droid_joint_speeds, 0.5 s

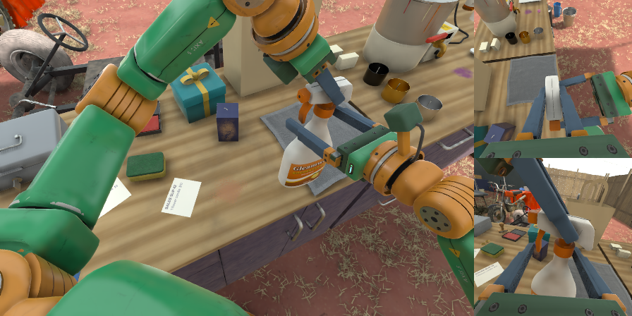R joints 36 33 -36 122 -134 48 6, 458 16 262, 63 73 -25, 76 -64 4, 72. L joints 85 21 -48 93 -108 91 17, 465 2 316, 44 -48 -76, -72 -69 2, 24. Torso joints 849. Camera 125 27 567, 54 21 -81, 36 -93 0

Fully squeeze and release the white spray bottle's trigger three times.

[0.03, 0.02, 0.00, -0.08, 0.09, -0.05, -0.07, 0.10, 0.00, 0.00, 0.00, 0.00, 0.00, 0.00, 0.00, 1.00, 0.000]
